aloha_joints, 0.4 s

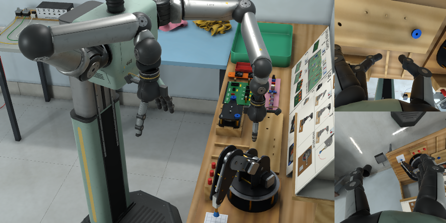R joints 159 51 -131 125 -83 40 61, 401 -296 456, 1 -1 -100, 0 100 -1, 126, tips 0 -75 145, 23 74 147, 0 74 147, -23 74 147. L joints 87 40 -114 93 -64 -3 -106, 523 245 79, -1 -1 -100, 37 -93 1, 37, tips 0 29 145, 23 -102 129, 0 -26 146, -23 -103 129. Torso joints 798. Camera 1134 -1301 1353, -46 68 -57, 84 54 -4
[1.523, 0.704, -1.991, 1.629, -1.115, -0.047, -1.847, 0.30, 0.000, 0.029, 0.145, 0.023, -0.102, 0.129, 0.000, -0.026, 0.146, -0.023, -0.103, 0.129, 2.768, 0.894, -2.291, 2.185, -1.456, 0.699, 1.067, 1.00, 0.000, -0.075, 0.145, 0.023, 0.074, 0.147, 0.000, 0.074, 0.147, -0.023, 0.074, 0.147, 0.798]

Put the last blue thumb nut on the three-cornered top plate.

[1.423, 0.479, -1.931, 1.257, -1.100, 0.011, -1.642, 0.30, 0.000, 0.029, 0.145, 0.023, -0.103, 0.129, 0.000, -0.026, 0.146, -0.023, -0.102, 0.129, 2.770, 0.896, -2.290, 2.188, -1.457, 0.701, 1.069, 1.00, 0.000, -0.075, 0.145, 0.023, 0.074, 0.147, 0.000, 0.074, 0.147, -0.023, 0.074, 0.147, 0.799]
